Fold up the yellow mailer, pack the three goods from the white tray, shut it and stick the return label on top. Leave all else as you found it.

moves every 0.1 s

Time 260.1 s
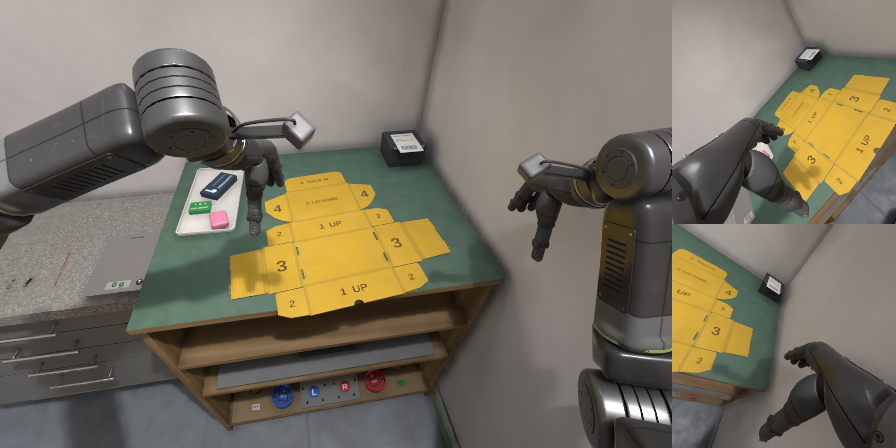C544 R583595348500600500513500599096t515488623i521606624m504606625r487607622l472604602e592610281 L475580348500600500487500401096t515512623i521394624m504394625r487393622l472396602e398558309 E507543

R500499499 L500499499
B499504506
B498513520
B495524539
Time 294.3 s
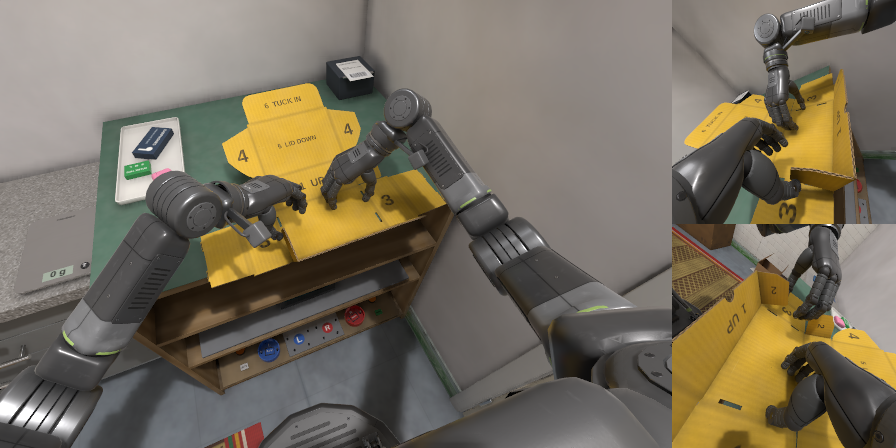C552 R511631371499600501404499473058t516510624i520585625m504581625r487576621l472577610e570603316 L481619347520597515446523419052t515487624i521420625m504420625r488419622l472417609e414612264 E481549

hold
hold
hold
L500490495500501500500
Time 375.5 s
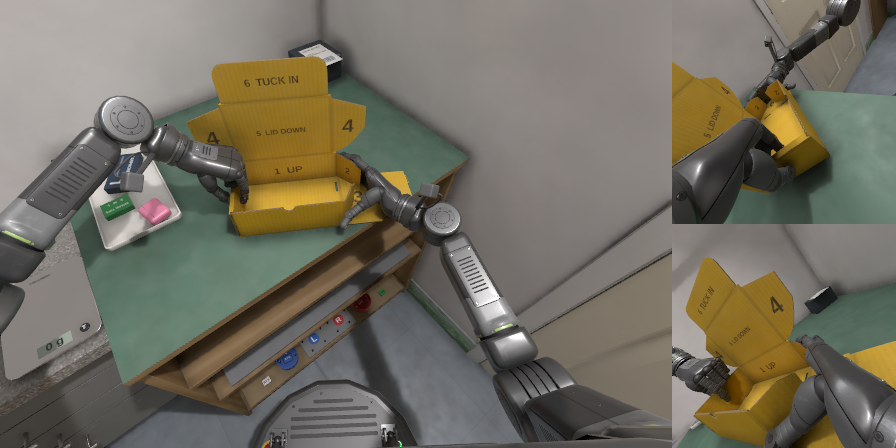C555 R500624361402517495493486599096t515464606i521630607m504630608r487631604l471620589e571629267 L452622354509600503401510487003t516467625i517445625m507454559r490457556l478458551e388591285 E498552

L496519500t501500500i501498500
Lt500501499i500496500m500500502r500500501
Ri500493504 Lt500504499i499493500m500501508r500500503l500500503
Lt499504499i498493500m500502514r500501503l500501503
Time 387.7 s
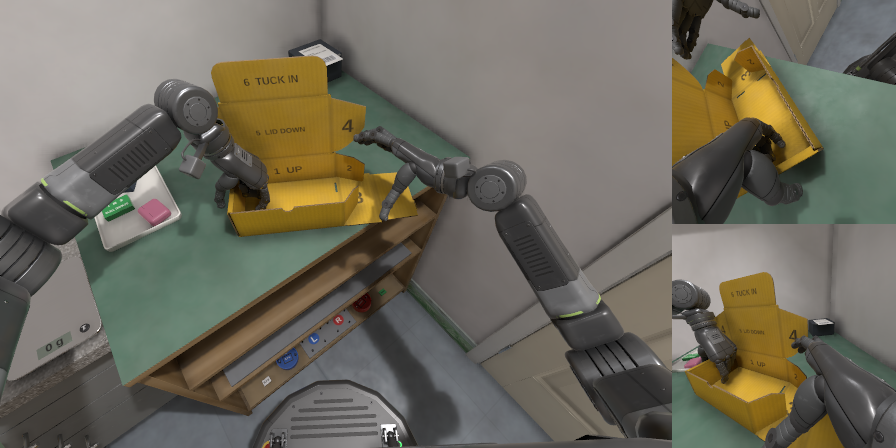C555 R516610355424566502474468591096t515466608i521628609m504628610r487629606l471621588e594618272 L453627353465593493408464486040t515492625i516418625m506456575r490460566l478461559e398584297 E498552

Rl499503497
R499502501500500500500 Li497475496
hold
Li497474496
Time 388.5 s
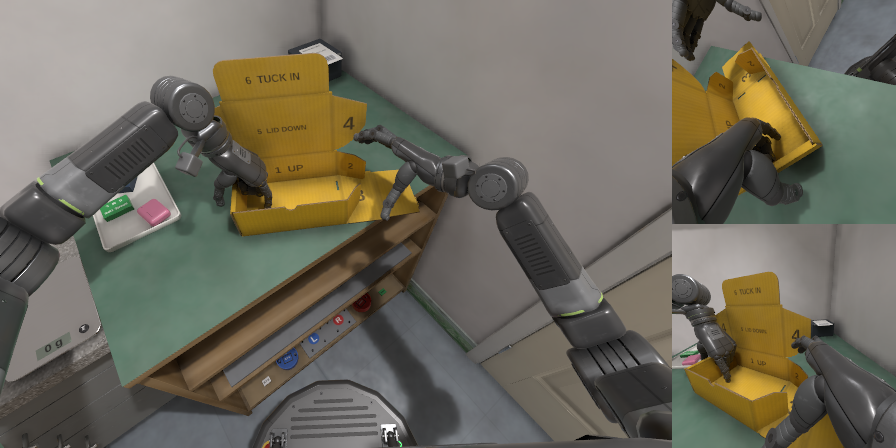C555 R516610355425566502474467591096t515466608i521628609m504628610r487629606l470623586e595617272 L453626353466594493407466486050t515492625i512398623m506456575r490460566l478461559e398584296 E498552

Li500495498
Li501500500
R498500500500500499500 L498509498499500503500i502503500
R498500500501500497500 L497514497500500504500i502506501
R498495499505499490500 L495517497500500505500i503509502
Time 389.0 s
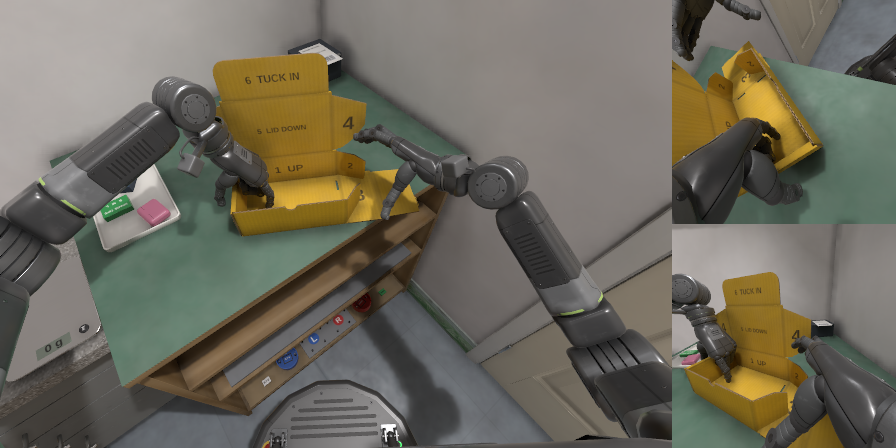C555 R516610355425566502474467591096t515466608i521628609m504628610r487629606l470623586e594617272 L453626354466594494407465486049t515492625i512399623m506456575r490460566l478461559e398584296 E498552

R499488498511498480500 Li503510502
R500481498515496473500 Li503512503
R500481498515496471500 L492516496i504514503
R500481498515496470500 Li504516503
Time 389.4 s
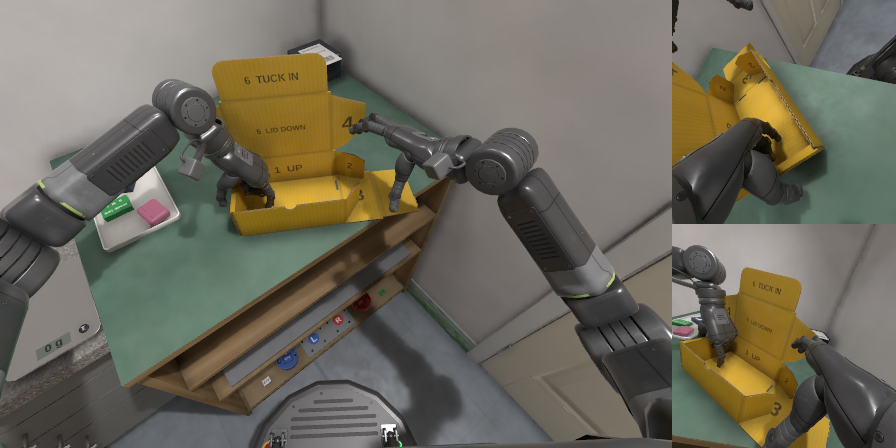C555 R517604355451586514458463583096t515466608i521628609m504628610r487629606l470623586e597610281 L454626354467594496407467485047t515492625i513403624m506456575r490460566l478461559e397585296 E498552

R499482497515496470500 Li504518502
R500485498512497476500 Li505519502
R499493499507499487500 L490516496i505521502
Li504516501
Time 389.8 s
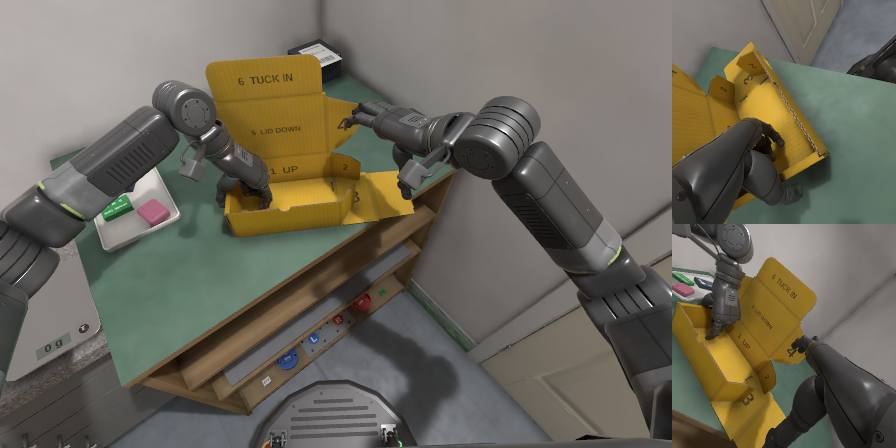C555 R519598355480594528444466575096t515466608i521628609m504628610r487629606l470623586e597603289 L453627354466594495407466485040t515493624i516419625m506456575r490460566l478461559e397585296 E498552

Lt500496500i500503500m500500499
Lt500491500i499498500m500500497r500500497l501499498
Lt500492500i498495501
Lt501496500i499493501m500500497r500500497l501500497
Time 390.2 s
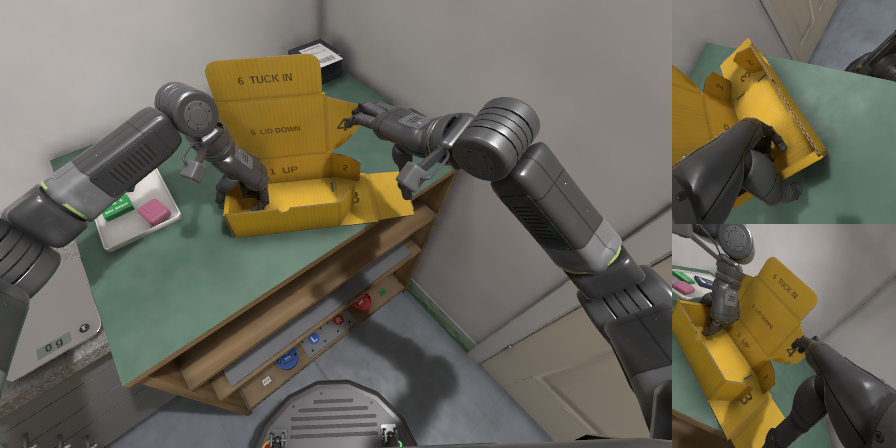C555 R519598355480594528443466575096t515466608i521628609m504628610r487629606l470623586e597603289 L453628353464593495408464485033t514490624i517426624m506456572r490460564l479460558e397585296 E498552

Lt501499500i499492501m500500497r500500497l500500498
R498501501 Lt501501500i499491501m500500497r500499498l500500498
hold
Lt501501500i499490501m500500501r500499501l500500501
Lt500501500
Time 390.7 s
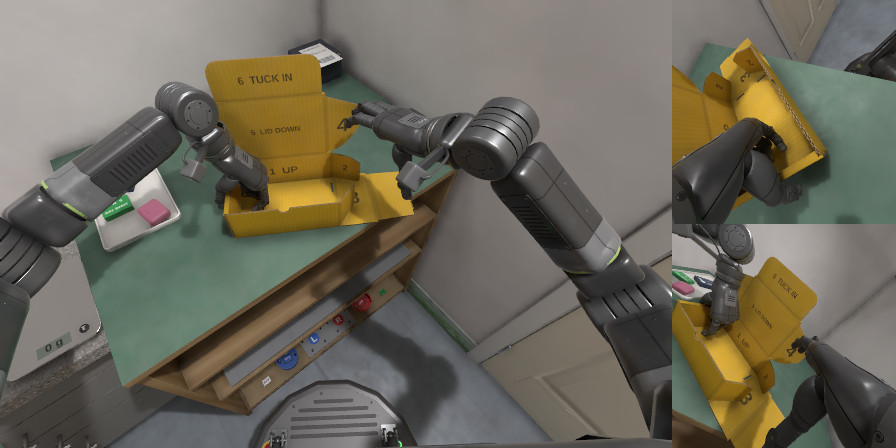C555 R519598355480594528444466575096t515466608i521628609m504628610r487629606l470623586e597603289 L453628353464593494408464486035t515491624i516426624m506456569r490459561l479460556e397585296 E498552

L496510499499499503500m500500502r500500502
Li499489501m500500502l500500501
Rt500502502i499497503m500493503r500498501
Rt503508507i497491508m500461506r499480507l500494506 Lr500500501
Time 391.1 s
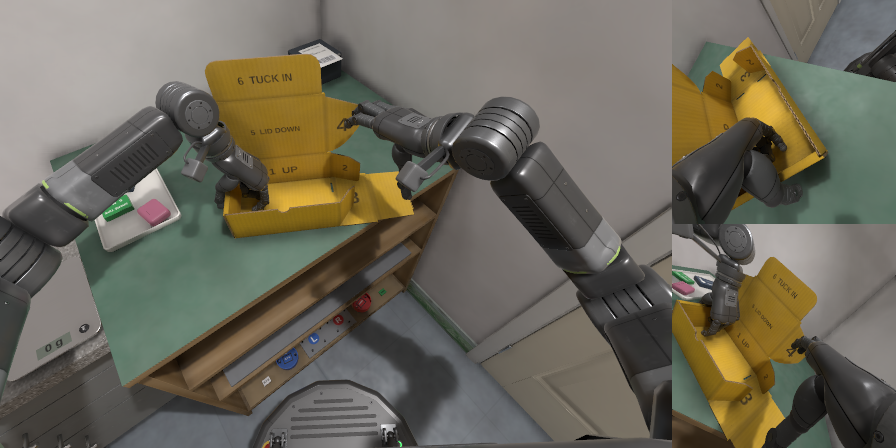C555 R519598355480594528444466575096t515467610i521626611m504623612r487627607l470623586e597603289 L453628353464593494408463485036t515493624i517426624m506456572r490459563l478460557e398585296 E498552

Rt500515512i495484512m501429489r500434501l504458520 Ll501500501
Rt500518512i495485510m502431470r502421475l507426503
Rt501514508i497486507m502458464r503440452l508427468
Rt499508503r503475461l505460455
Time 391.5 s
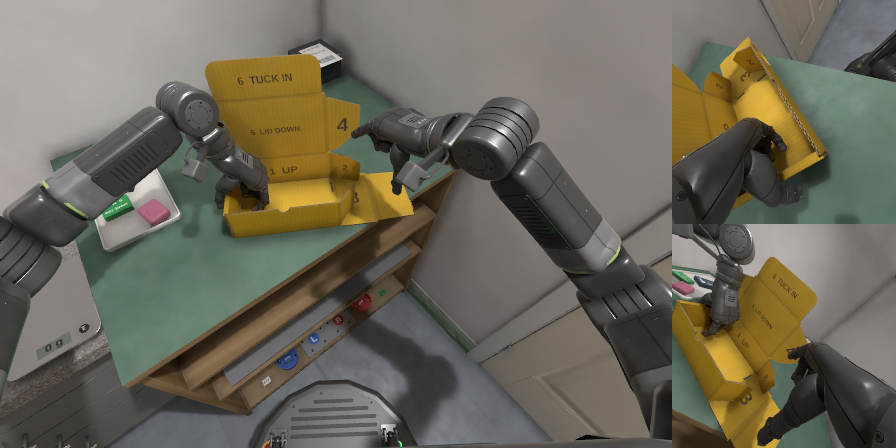C555 R519598355480594528444466575077t517485622i516608623m506547583r489542576l478541579e597603289 L453628353464593494408463485036t515493624i517426624m506456572r490459564l479460558e398585296 E498552

Rm501496491r501495482l502490473
Rm500498494
R498502502499501500500t500503501i500497501r500500498l501501496
R498507508495509498500t500509502i500495502 Lm500500501
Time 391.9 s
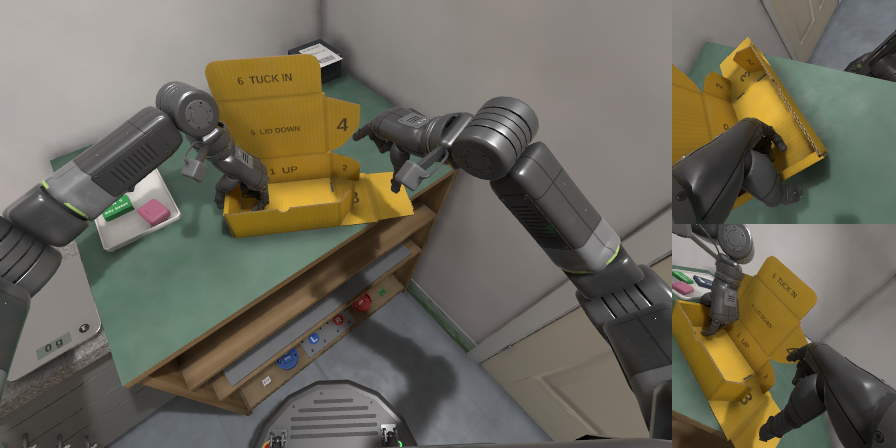C555 R519599355480594527445466576070t515489623i516604624m506544575r490540567l479539561e597603289 L453628353464593494408463485036t515493624i517426624m506456572r490459564l479460558e398585296 E498552

R498512516492518496500
R497514520490523496500i500495501l500500499
R497515521489524496500i499496500 Lr500501501
R498515520490523495500
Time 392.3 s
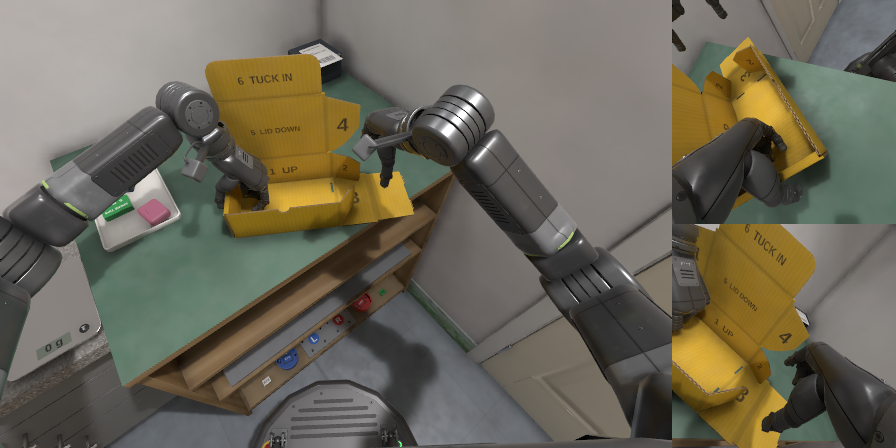C555 R519604363492598517470481594057t515497625i515594627m506544575r490540566l479539560e586603296 L453628353464593494408463485036t515493624i517426624m506456573r490460565l479460558e398585296 E498552

R498517518491520495500
R497523512494514497500
R497528507497508498500i500504498
R497532502i500504498
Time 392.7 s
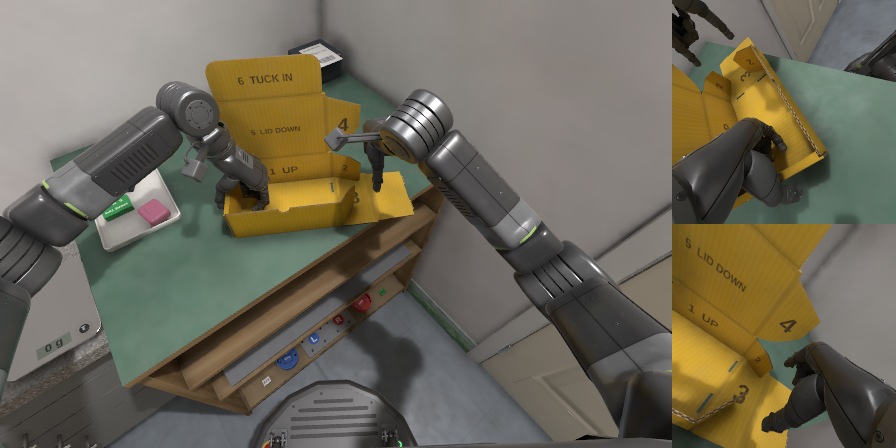C555 R519614367499599510486490599056t515497625i515593627m506544575r490540566l479539560e579604299 L453628353464593494408463485036t515493624i517426624m506456573r490460565l479460558e398585296 E498552

R494530500500501500500t500503500m500500499r500500499
R485521497t500513501i500494501m500500497r500500497l500500498
R475509496t500499499i500504498m501500500r500500499l501500500
R469501495t500497499i500507498m500500501r500500501l500500501
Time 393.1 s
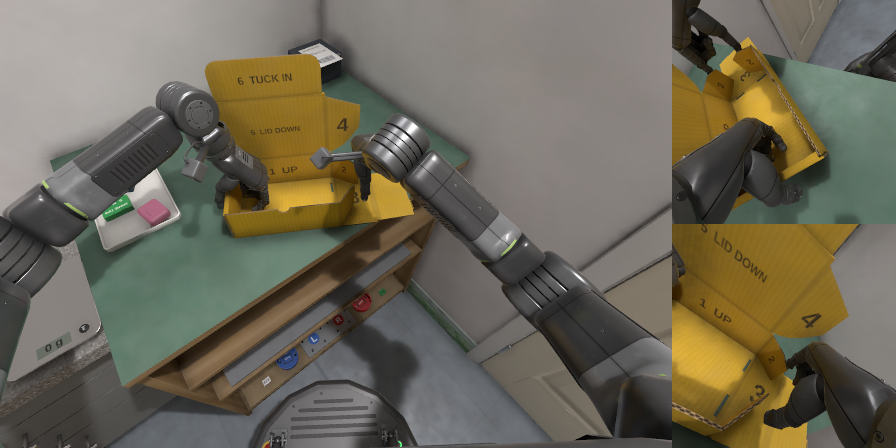C555 R514621366499599510487490599047t515504625i515589628m506544573r490540564l479539559e575608297 L453628353464593494408463485036t515493624i517426624m506456573r490460565l479460558e398585296 E498552

R467501493t500502500i500504499m500500501r500500501l501500500
R468501492t500507501i501500500m500500498r500501498l500500498
R468501492t501509501i501497501m500500497r500500497
R468501492i501498500m500500497r500500497l500500497
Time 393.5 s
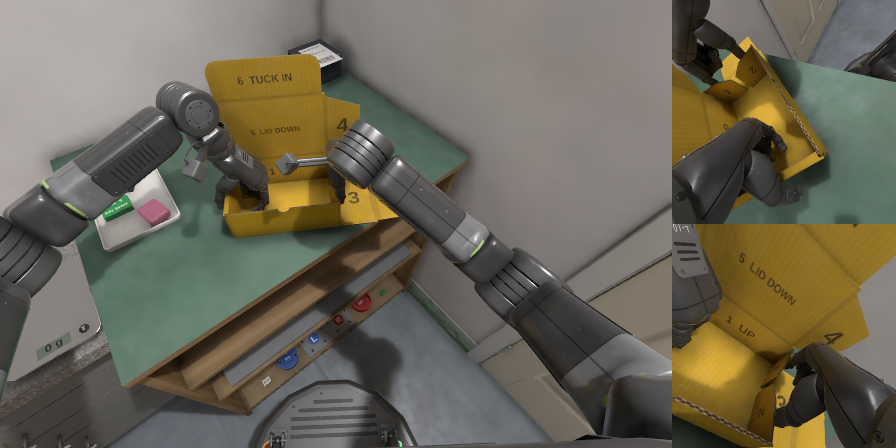C555 R500621363499599510487489599044t514507625i515589628m506544572r490540563l479539557e566609299 L453628353464593494408463485036t515493624i517426624m506456573r490460565l479460558e398585296 E498552

R470501492t501504500i500498500m500500497r500500497
R474501494t501504500i500496500m500500497r500500497l501501498
R479500497t501499500i500499499m500500497r500500497l501501498e493498503
R482501498t501495500i501503499m500500497r500500497l500501498
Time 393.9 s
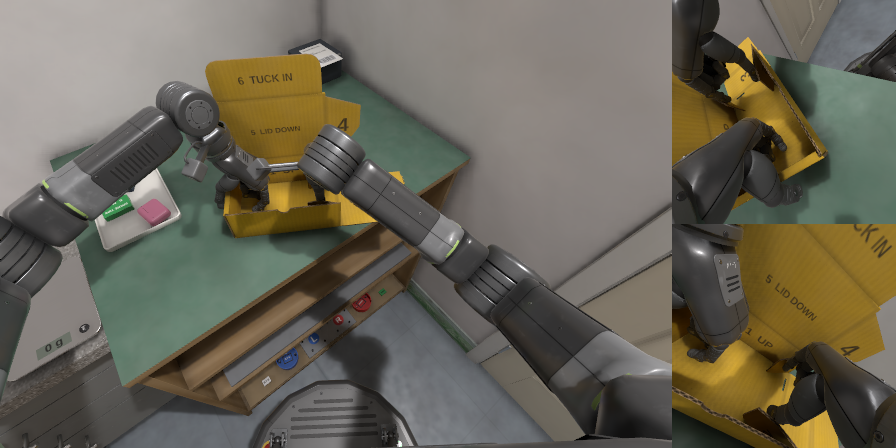C555 R491620360499599510487489599038t514511625i515584628m506544568r490540560l479540554e558608300 L453628353464593494408463485037t515493624i517426624m506456573r490460565l479460558e398585296 E498552

R485501498t501492500i501506499m500500497r500501498l500500498
R490501499t501492500i501507499m500501498l500501499
R498501501t501493499i500506499m500500501r500501501
R507501502i500505499m500500502r500500502l500500502
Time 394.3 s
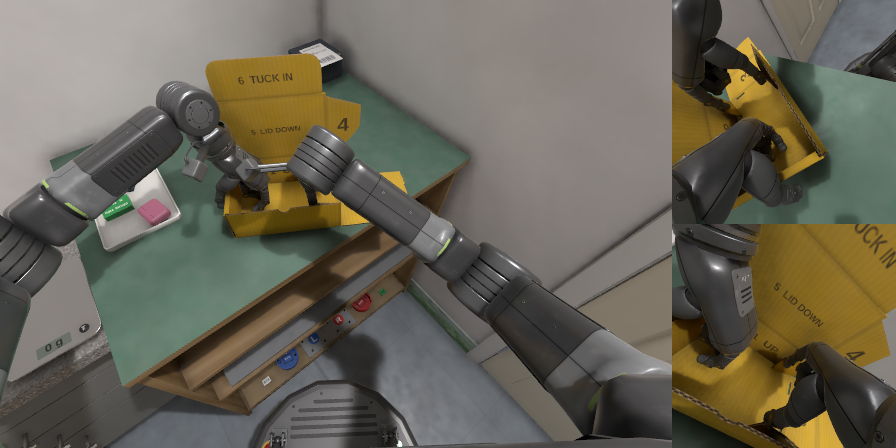C555 R489620360499599510487489599050t515503625i515591626m506544566r490541559l479541553e556608301 L453628353464593494408463485037t515493624i517426624m506456573r490460565l479460558e398585296 E498552

R515501502t500496499m500500503r500500503l500499503
R521500503i500503500m500500503
R526499504t500497500m500500503r500500502l501499502
R529497505m500500503r500500502
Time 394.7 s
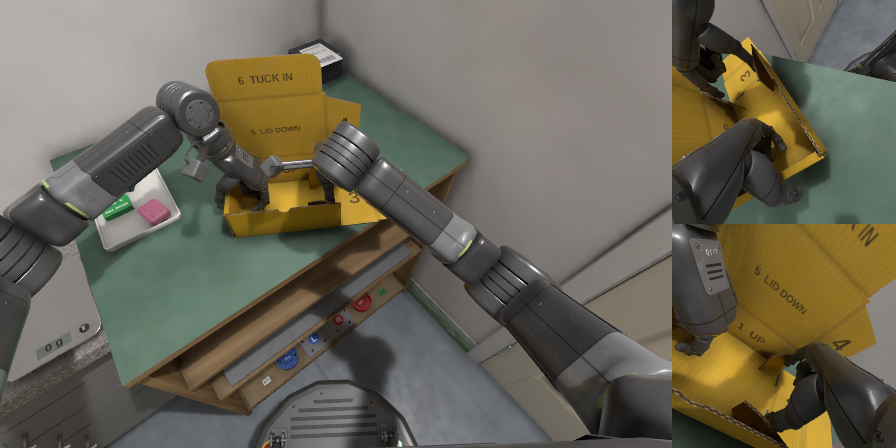C555 R498620361498599510487489599054t515500625i515594626m506544570r490541562l479540556e562609299 L453628353464593494408463485037t515493624i517426624m506456573r490460565l479460558e398585296 E498552

R528497504i500502499l500499502
R518498502i500500499
Rt500498499i500502499m500500503r499500502l500500502
R499501501t500498500
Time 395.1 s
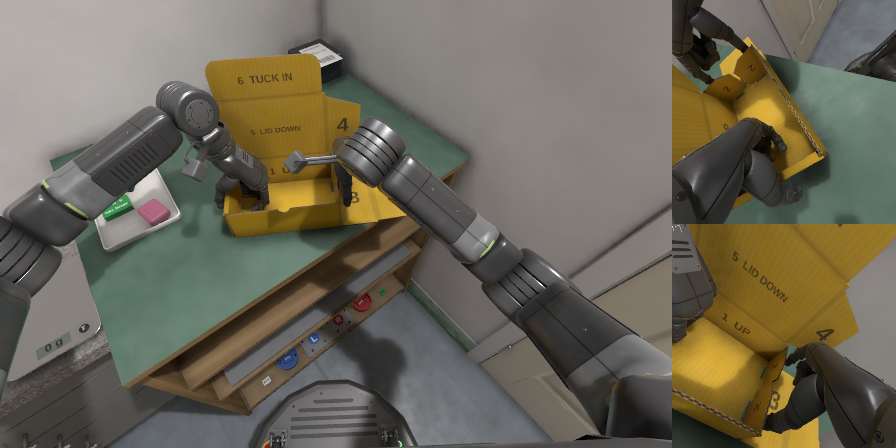C555 R505619362498599511487489599057t515498624i515595625m506544573r490541564l479539559e568609298 L453628353464593494408463485037t515493624i517426624m506456573r490460565l479460558e398585296 E498552

Rr500500502
Rl500500501
R499501500r500499501
hold
hold
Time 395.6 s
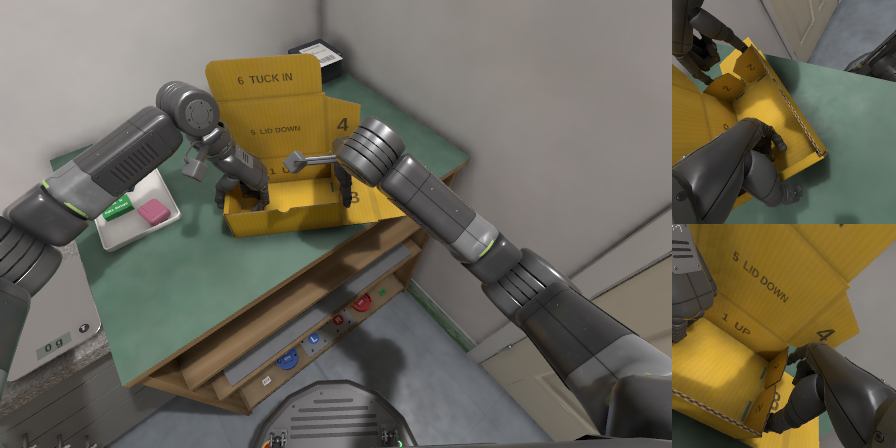C555 R505619362499599510487489599059t515496625i515596625m506544574r490540566l478539560e568608298 L453628353464593494408463485037t515493624i517426624m506456573r490460565l479460558e398585296 E498552

L499501500500500500500
hold
hold
Lt500499500
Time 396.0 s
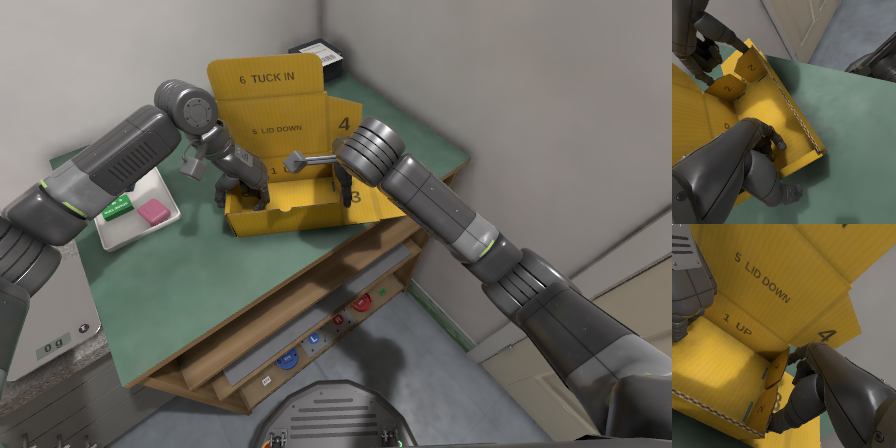C555 R505619362499599510487490599059t515496625i515596625m506544574r490540566l478539560e569608298 L453627353465593494408464485038t515492624i516423625m506456573r490460565l479460558e398584296 E498552

hold
R497501499 Li498490500m500500502r500500501l500501501
R487502498 L498507499500500501500i498489500
R477504497 L497510498500500502500i498487500
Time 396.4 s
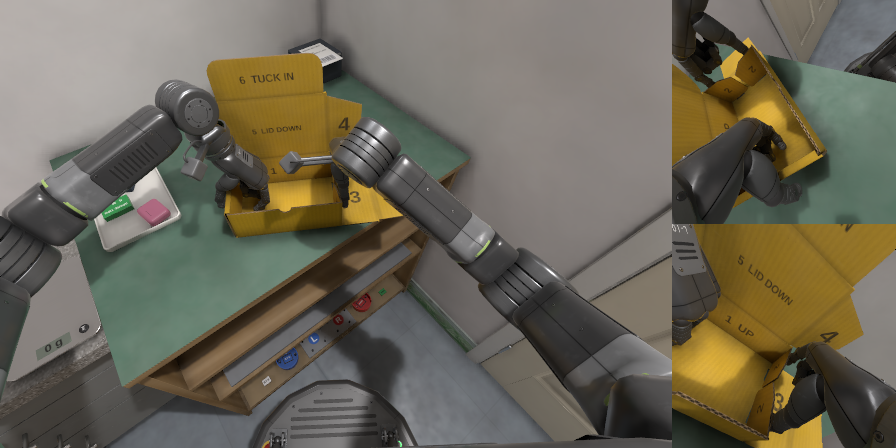C555 R504619362498599510487489599058t515496625i515596625m506544574r490540566l478539560e567609298 L453627353464593494408464485037t515492624i516423625m506456574r491460566l479461559e398584296 E498552

R490503499 L496511498i498485500l500500501
R510501502 Li498483500
R516499503t502500499 Li498481500
R508500502 Li498480500
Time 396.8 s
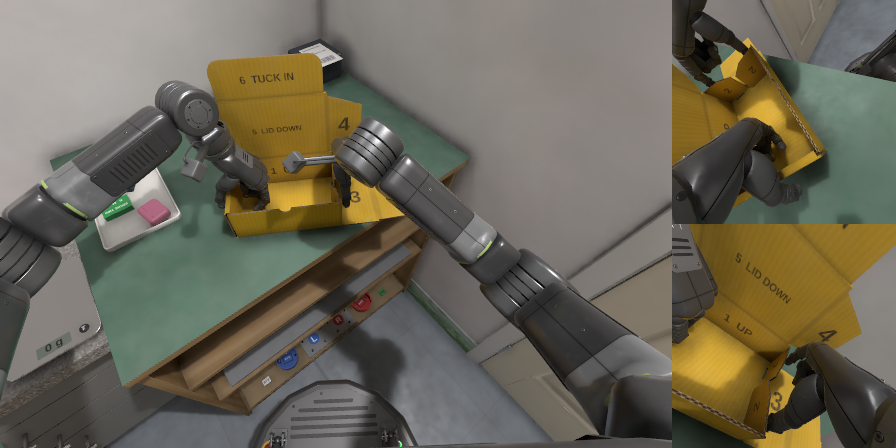C555 R505619362498599511487489599058t515497624i515597625m506544574r490540566l478539560e568609298 L453627353464593495408464485037t515492624i516423625m506456575r490460566l479461560e398585296 E498552

Rt500500499 Li498478499
Li498476499
Li498475498
Li498474498
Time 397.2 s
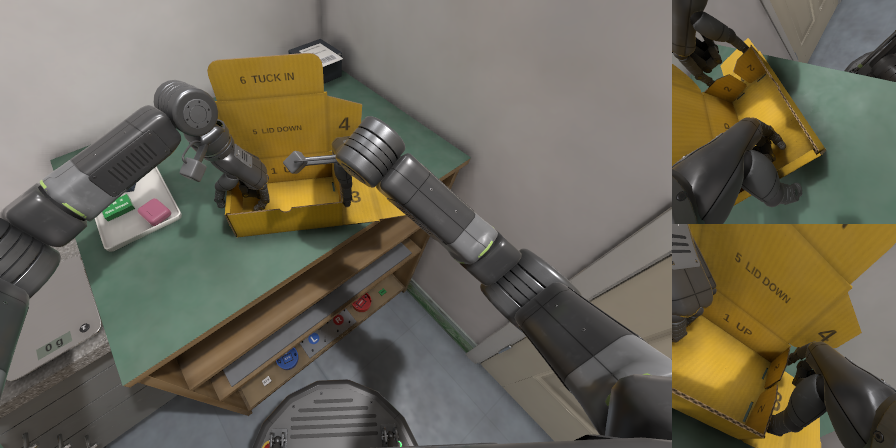C555 R505619362499599511487489599058t515497624i515597625m506544574r490540566l478539560e568609298 L453627353464593495408464485038t515492624i515421625m506456575r490460566l479461560e398585296 E498552

Li498473497
R500501501 Li498472497
Li498471497
hold
Li498470496
Li498470495
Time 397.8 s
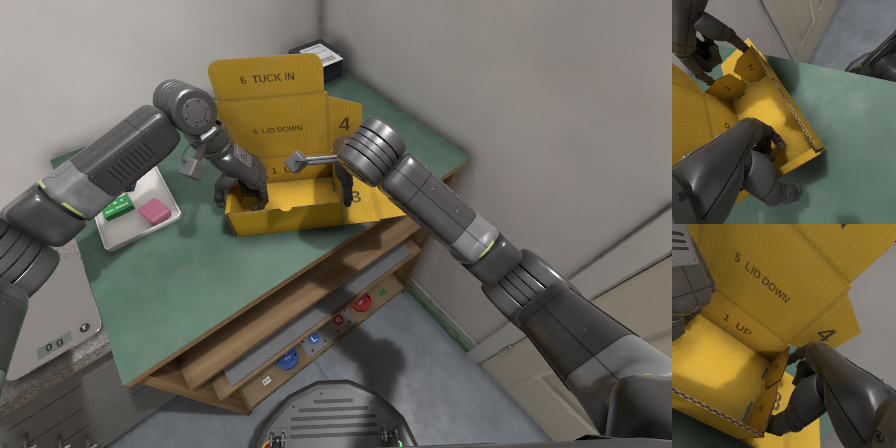C555 R505619362499599511487489599058t515497624i515597625m506544574r490540566l478539560e569609298 L452627353464593495408464485038t515492624i516420625m506456575r490460566l479461560e398584296 E498552

Li498469494
Li497468494
Li497467494
hold
R503498500501494501500t500508500i500494500 Li497467494
R511492497502482503500t500514500i500488500 Li497466493
R518486494502473504500t500515500i500487500
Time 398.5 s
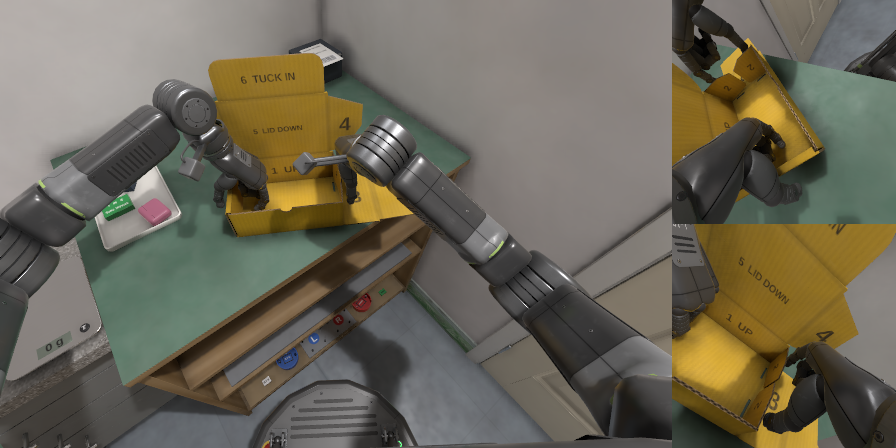C555 R506618362497599511481488597052t515501624i515593625m506544574r490540566l478539560e574609297 L453627353464593495408464485039t515492624i515419625m506456575r490460566l479461560e398584296 E498552

R521483493502469505500t500514500i500487500
R521483494503468505500t500512500i500487500 Li497466493
R521484494503467505500t500510500i500488500
R521486494503469506500t500501500i500497500
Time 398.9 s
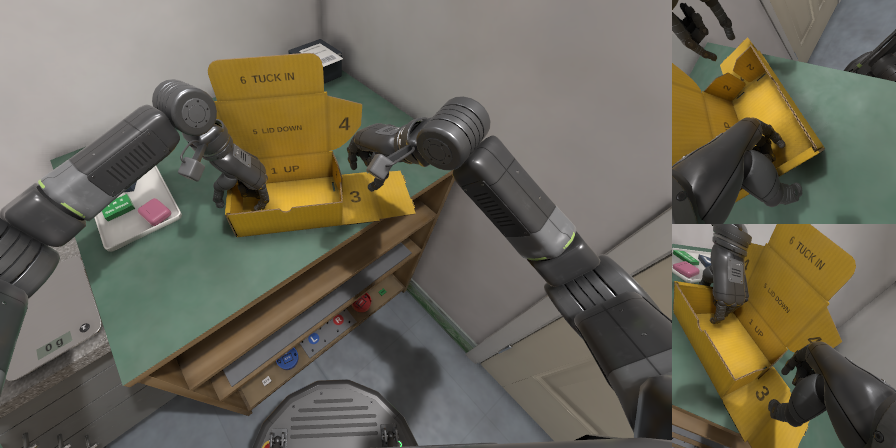C555 R515611359485598511438482577024t515520624i515574625m506544574r490540566l478539560e590604293 L452627353464593495408464485039t515492624i515419625m506456575r490460566l479461560e397584296 E498552

R523490493504472509500t500510499i501489498m500500498r500501498l501500498 Li497465493
R526499492507477513500t500500501i500498500m500499500r500501500l501500500
R530512491510484519500t500502500r500500501 Li498465493
R532524490511490524500t500507499i500493499m499500500r500499500l501500500
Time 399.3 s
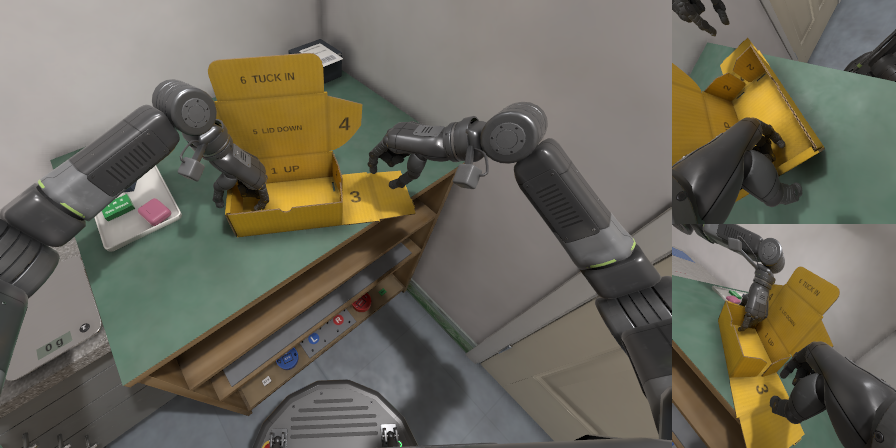C555 R525609355464592513422463550018t515523624i516569625m506543574r490540566l479539559e603604283 L452627353464593495408464485039t515492624i515419625m506456575r490460566l479461560e398584296 E498552

R535532490512495527500t500501500i500501500m500501500r500500501l500500501
R534534491511497526500
R529534492510498523500i499505501m500500501
R521533494508499518500
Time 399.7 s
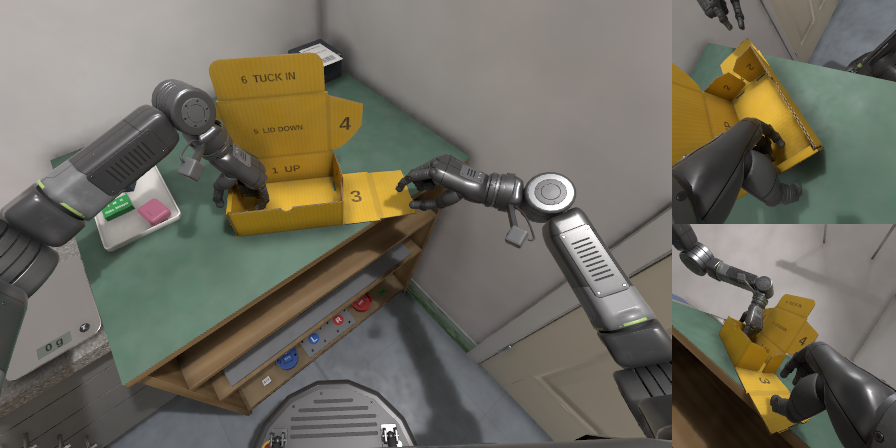C555 R538620352434571523439431538017t515525624i516570625m506544574r490540567l479539560e603616261 L452627354464593495408464485040t515491624i515416625m506456575r490460566l479461560e397584296 E498552

R511530497505499511500t500499500r500500499l500500499 Li498467492
R504527500
R501525502 Li498468493
R499520504499500500500
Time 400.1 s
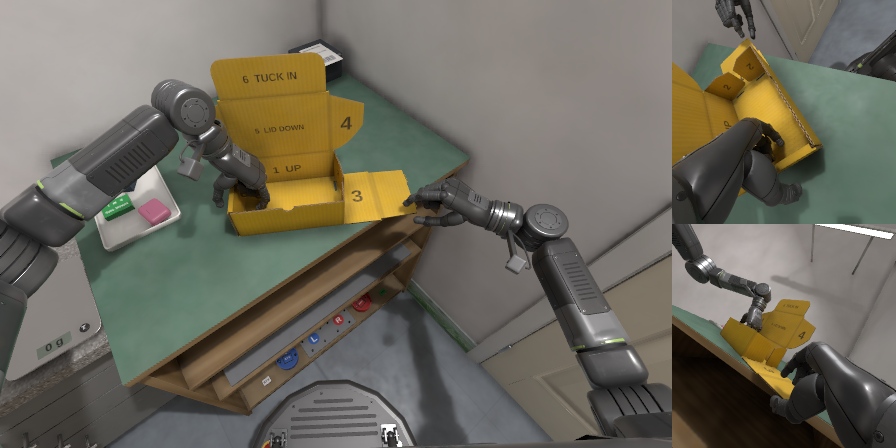C555 R542631351427563526446423534018t515524624i515570625m506543574r490540566l478539559e597621258 L452627354464593495408464485041t515492624i515415624m506456575r490460566l479461560e397584296 E498552

R495511508 Li498469494
R491504511 Li498470494
R490502512
R490500511
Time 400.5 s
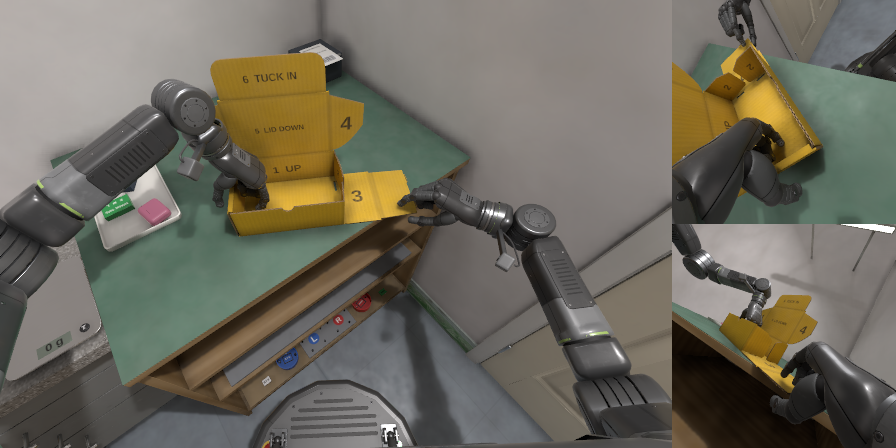C555 R539633354427563526446423534018t515524624i515570625m506543574r490540566l478539559e594622261 L452627354465593495408464485041t515492624i515415625m506456575r490460566l479461560e397584296 E498552

R493498509 Li499470494
R495489507499498498500
R495474505497495495500
R491461505496491492500 Li499470494
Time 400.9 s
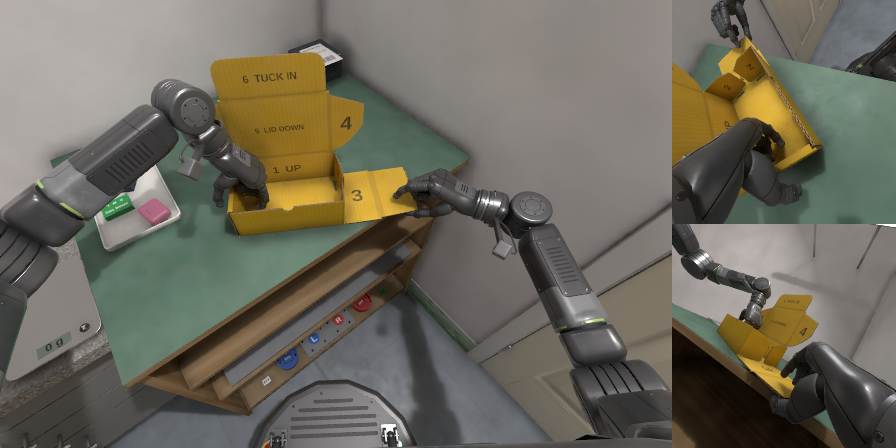C555 R537628357428565522443425534018t515524624i515570625m506543574r490540566l478539559e595620266 L452627354465593495408464485040t515491624i515416625m506456575r490460566l479461560e397584296 E498552

R486457504495489491500
R480459503494489491500
R475461502494489491500
R470465501495488490500
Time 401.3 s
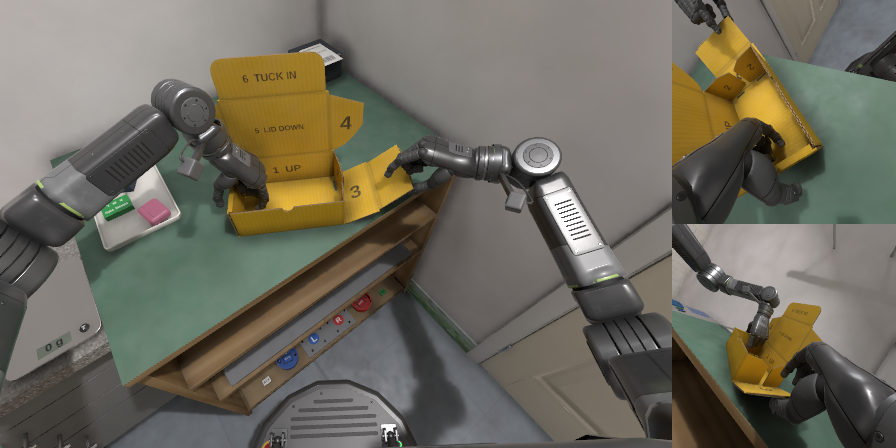C555 R530612357434575507429436529020t515522624i515570625m506543574r490540566l478539559e598610279 L452627354465593495408464485040t515491624i515416625m506456575r490460566l479461560e397584296 E498552

R465469500496489490500t500502500 Li498469493
R461474499497491489500t500503500e491477532
R457478497499492488500
R455484496501492488500
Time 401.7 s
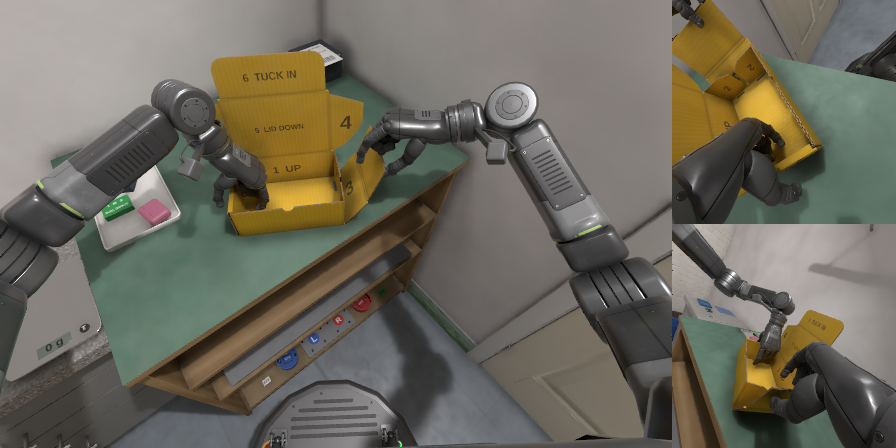C555 R518601356445584496418447522019t515523625i515570625m506543574r490540566l478539559e593601294 L452627354465593495408464485040t515491624i515416625m506456575r490460566l479461560e397584296 E498552

R451491496501492488500t500503500
R451498496502493488500
R450505495504493488500 Li498468492
R471507497
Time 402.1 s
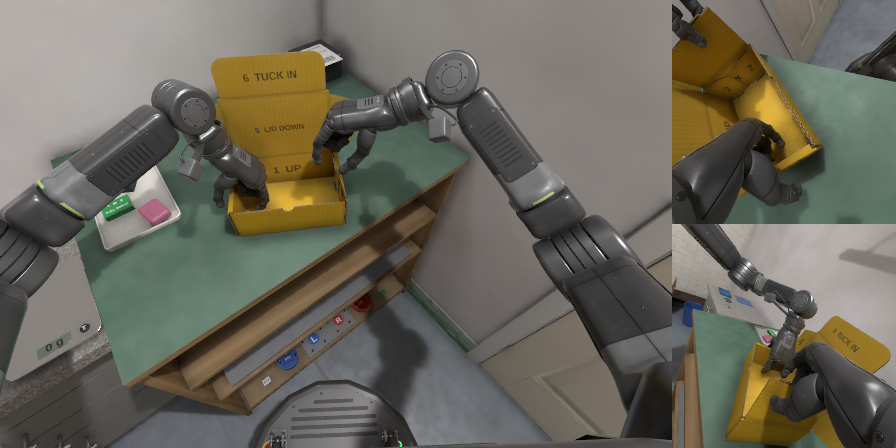C555 R497599353463593493407464510018t515524625i515570625m506543574r490540566l478539559e581595305 L452627354465593495408464485040t515491624i515416625m506456575r490460566l479461560e397584296 E498552

R513500503499502504500
R549499508496508513500t500503499 L500514499499500503500
R564506509496510517500 Li498470493
R561517507498510516500
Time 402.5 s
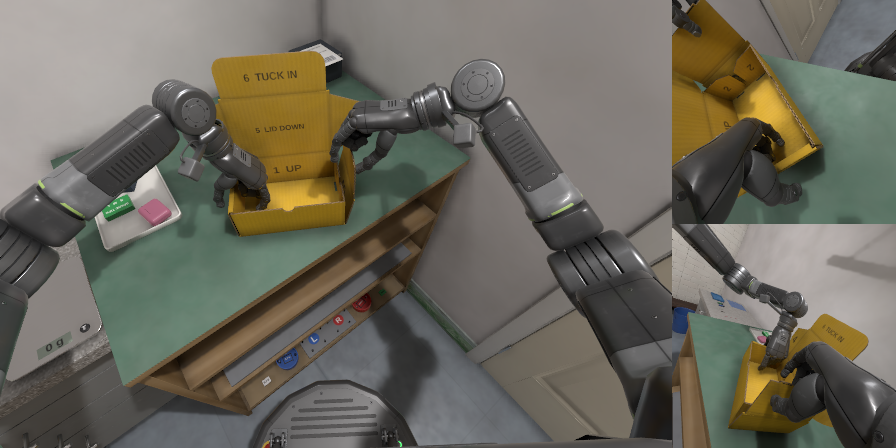C555 R510599355452587494413454517016t515525624i515570626m506543574r490540566l478539559e590599298 L452627354464593495408464485040t515491624i515415624m506456575r490460566l479461560e397585296 E498552

R555526506500510515500 Li498470494
R547522504500508512500t500499500
R538503502500505506500t500498500
R524487501e518492492 Li498471495
